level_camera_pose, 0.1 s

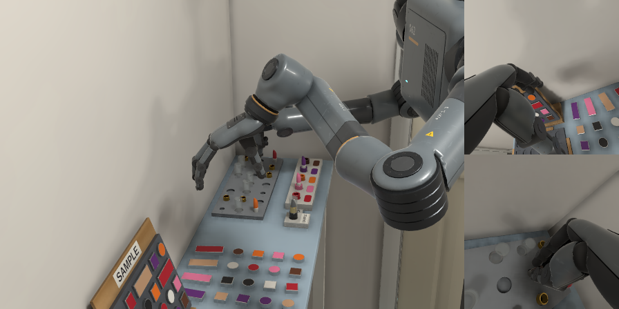R 36 780 1673, 0 100 -1, -45 1 89, 3, tips 17 35 124, 24 54 125, 6 57 125, -13 40 67. L -26 547 1093, 0 100 0, 100 0 6, 96, tips 17 13 122, 29 -106 123, 6 -107 125, -18 -107 121. Base. Camera 821, -2 42 91, 100 4 0
R509695668500600499455501589003t500500500i500500500m500500500r500500500 L493637523500600500600500506096t500500500i500500500m500500500r500500500 B500500500

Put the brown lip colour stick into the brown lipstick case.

R511692668500600499455501589000t501510497i500499498m500495498r500500497
